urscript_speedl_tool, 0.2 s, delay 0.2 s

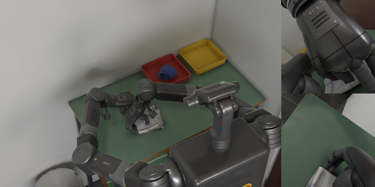R -10 1560 1149, 33 93 15, -88 36 -30, 41, tips 15 19 125, 23 75 125, 6 74 125, -10 40 66, -21 39 59. L -34 1560 1225, 37 93 9, -88 38 -29, 48, tips 15 -13 124, 24 -77 125, 6 -76 125, -10 -40 66, -21 -39 59. Base. Camera 1588, -1 76 65, 100 1 0

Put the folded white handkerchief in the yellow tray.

speedl(in_tool([0.000, -0.009, -0.025, -0.30, 0.02, 0.01]), a=5) # right
rq_move(148) # right
set_thumb([0.000, 0.000, 0.000]) # right
set_index([0.000, 0.000, 0.000]) # right
set_middle([0.000, 0.000, 0.000]) # right
set_ring([0.000, 0.000, 0.000]) # right
set_little([0.000, 0.000, 0.000]) # right
speedl(in_tool([-0.005, 0.016, -0.030, -0.30, -0.02, 0.00]), a=5) # left
rq_move(137) # left
set_thumb([0.000, -0.016, 0.000]) # left
set_index([0.000, 0.000, 0.000]) # left
set_middle([0.000, 0.000, 0.000]) # left
set_ring([0.000, 0.000, 0.000]) # left
set_little([0.000, 0.000, 0.000]) # left
set_base([0.000, 0.000, 0.00])
